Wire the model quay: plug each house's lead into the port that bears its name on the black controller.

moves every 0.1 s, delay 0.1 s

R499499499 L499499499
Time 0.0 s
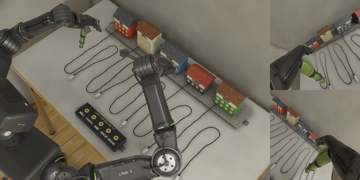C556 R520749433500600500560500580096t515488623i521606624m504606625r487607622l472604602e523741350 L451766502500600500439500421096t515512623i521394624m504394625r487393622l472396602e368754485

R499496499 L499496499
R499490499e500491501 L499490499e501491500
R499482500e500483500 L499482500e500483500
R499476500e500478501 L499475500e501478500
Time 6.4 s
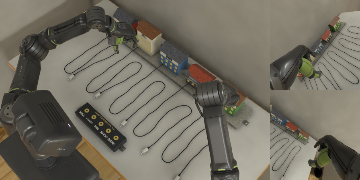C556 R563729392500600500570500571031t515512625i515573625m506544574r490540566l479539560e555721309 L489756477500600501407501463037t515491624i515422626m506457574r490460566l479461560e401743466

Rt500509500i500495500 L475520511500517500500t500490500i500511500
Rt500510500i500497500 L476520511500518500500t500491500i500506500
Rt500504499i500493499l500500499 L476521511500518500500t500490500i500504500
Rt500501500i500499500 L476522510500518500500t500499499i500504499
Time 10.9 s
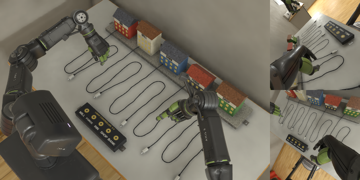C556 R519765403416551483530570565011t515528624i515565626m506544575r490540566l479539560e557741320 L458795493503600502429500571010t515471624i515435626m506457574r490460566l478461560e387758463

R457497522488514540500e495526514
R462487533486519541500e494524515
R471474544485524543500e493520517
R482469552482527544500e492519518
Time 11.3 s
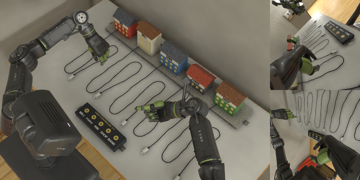C556 R500763414400493498492588547011t515528624i515565626m506544575r490540566l479539560e555751326 L458795493503600502429500571010t515471624i515435626m506457574r490460566l478461560e387758463

R494470556478528545500e492515518
R505477557475527546500e490517519
R514489557471526547500e489517519
R519502554468525547500e488517518
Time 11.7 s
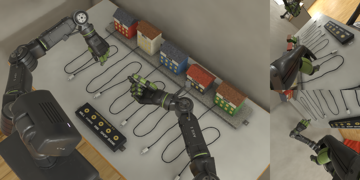C556 R497749440433440544449580531011t515528624i515565626m506544575r490540566l479539560e551759334 L458796493503600502429500571010t515471624i515435626m506457574r490460566l478461560e387758463

R521518549465523548500e487518517
R521533543463522548500e486517517
R517548536461521548500e485516517
R511560526459521547500
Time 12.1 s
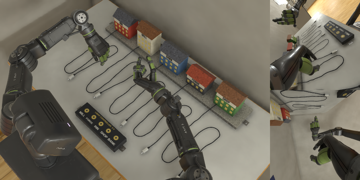C556 R509756464499450587412541523011t515528624i515565626m506544575r490540566l479539560e546766341 L458796493503600502429500571010t515471624i515435626m506457574r490460566l478461560e387758463

R506569517458520544500
R504570508459520538500e486508517
R506564501462519529500e488503517
R510551496467515521500e491495516
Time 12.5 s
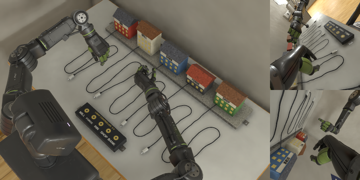C556 R514788473538521590408497539011t515528624i515565626m506544575r490540566l479539560e540771348 L458796493503600502429500571010t515471624i515435626m506457574r490460566l478461560e387758463

R515538493471512515500e494489515
R516529490474510511500e496485515
R514523488476508509500e497483513
R510516488479506510500e496484513
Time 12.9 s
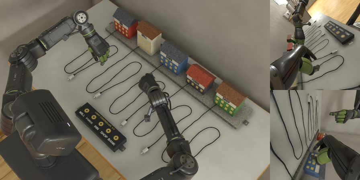C556 R519809470542567562419497558011t515528624i515565626m506544575r490540566l479539560e537768354 L458796493503600502429500571010t515471624i515435626m506457574r490460566l478461560e387758463

R507511487480505510500e495486512
R503506486481504511500e494487512
R497503485483503512500e495487510
R492501484483503513500e494488509
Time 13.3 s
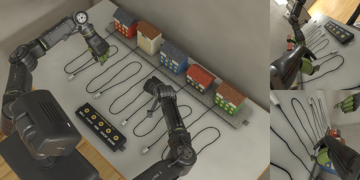C556 R522816464533588535423503564011t515528624i515565626m506544575r490540566l479539560e536762359 L458796493503600502429500571010t515471624i515435626m506457574r490460566l478461560e387758463

R487499482483502514500e493492511
R481497481483501516500e492494510
R476496480482501517500e490496511
R473495479482501516500e490498510
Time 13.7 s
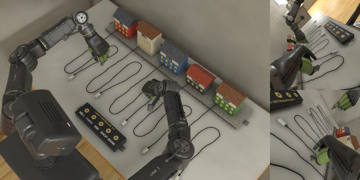C556 R516817456513599511424503565011t515528624i515565626m506544575r490540566l479539560e534757363 L458796493503600502429500571010t515471624i515435626m506457574r490460566l478461560e387758463

R472493479483500515500e491499508
R474492480484499514500e490499509
R477491482486499513500e491499509
R480490485488499511500
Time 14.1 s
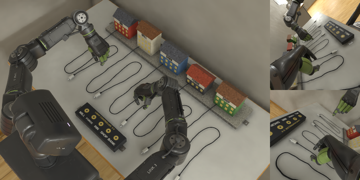C556 R503815447490598485423502564011t515528624i515565626m506544575r490540566l479539560e531757366 L458796493503600502429500571010t515471624i515435626m506457574r490460566l478461560e387758463

R484491487490499509500
R487492489492499507500
R490493491494499505500
R493495493496499504500
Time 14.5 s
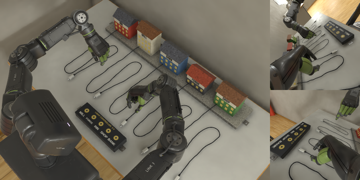C556 R495811441477593470422500563011t515528624i515565626m506544575r490540566l479539560e529757368 L458796493503600502429500571010t515471624i515435626m506457574r490460566l478461560e387758463

R497497496
hold
hold
R494508495500501500500e501502498
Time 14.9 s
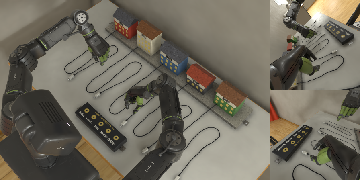C556 R493810440474591467421500562011t515528624i515565626m506544575r490540566l479539560e528757369 L458796493503600502429500571010t515471624i515435626m506457574r490460566l478461560e387758463

R489517491500502500500
R487523487500503500500
R487524487500504500500
R490521489
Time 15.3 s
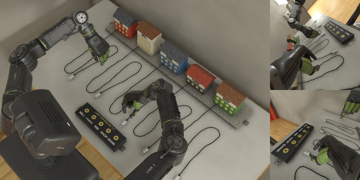C556 R489817437473591467423500564011t515528624i515565626m506544575r490540566l479539560e530760366 L458796493503600502429500571010t515471624i515435626m506457574r490460566l478461560e387758463

R494516493
R497512496
R499508497
R499505497
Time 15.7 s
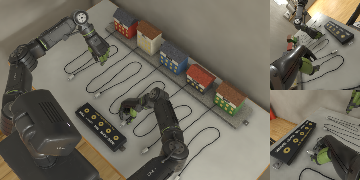C556 R486825434472590468425500566011t515528624i515565626m506544575r490540566l479539560e530765363 L458796493503600502429500571010t515471624i515435626m506457574r490460566l478461560e387758463

R500503498
hold
hold
hold
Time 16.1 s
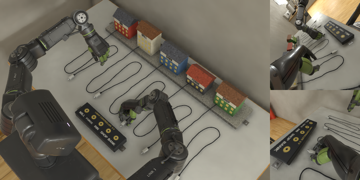C556 R486826434472590468425500566011t515528624i515565626m506544575r490540566l479539560e530766363 L458796493503600502429500571010t515471624i515435626m506457574r490460566l478461560e387758463

R500499499t500505500i500495500
hold
Rt500505500i500494500
Rt500505500i501494500
Rt500505500i501494500
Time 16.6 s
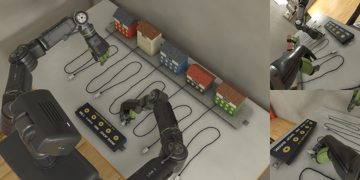C556 R486826434472590468425500566004t515533625i515560626m506544575r490540566l479539560e530766363 L458796493503600502429500571010t515471624i515435626m506457574r490460566l478461560e387758463

Rt500503499i501496499
Rt500508497i501491496m500500498r500500498l500500498
Rt501513495i502486494m500500497r500500497
R500498498t501510496i502490496m500500497r500500497l501500497
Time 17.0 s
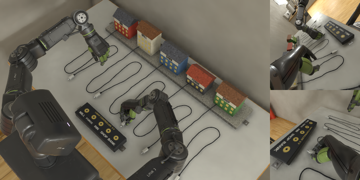C556 R486826434472590468425500566002t515534624i516557626m506544573r490540565l479539559e530766363 L458796493503600502429500571010t515471624i515435626m506457574r490460566l478461560e387758463

R499491498501500499500t501507498i501494498m500500497r500500497e504492500
R499484498502500498500m500500497r500500497l501501498e508486498
R499478497506500495500m500500497r500500497l500500498
R498474495510500492500m500500497l500500498
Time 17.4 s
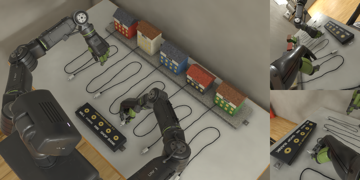C556 R486822434474592470425500566002t515534624i516558625m506544570r490540561l479540556e532763363 L458796493503600502429500571010t515471624i515435626m506457574r490460566l478461560e387758463

R497472491512500489500
R496472489514500488500m500500497r499501498l500501498
R495473488515500488500
R495476486514500488500e512464489
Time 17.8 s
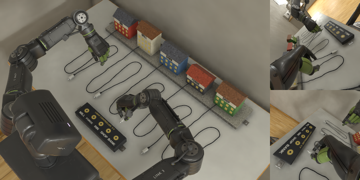C556 R485811431491599488425501566002t515534624i516558625m507544566r490540559l479540553e541752356 L458796493503600502429500571010t515471624i515435626m506457574r490460566l478461560e387758463

R494479485514500488500t501508498i501493498m500500499r500501499l500501499
R494481485515500488500t501510497i501491497m500500498
R494484484515499488500t501511497i502490497m500501498r500501499l500501499
R493487483514499488500t501512496i502488496r500501498
